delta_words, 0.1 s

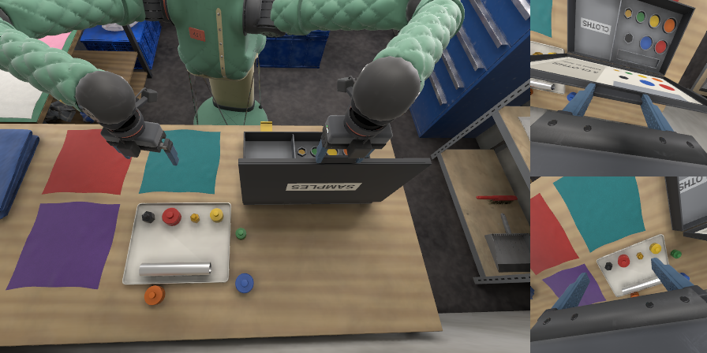R -260 557 307, 0 100 0, 99 0 -14, 110. L 186 477 273, 0 100 3, 100 0 3, 80. Base. Camera 825, 4 91 42, 100 -4 0

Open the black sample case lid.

R right 0 tipaway 0 L right 1 near 3 tipaway 0 close 4
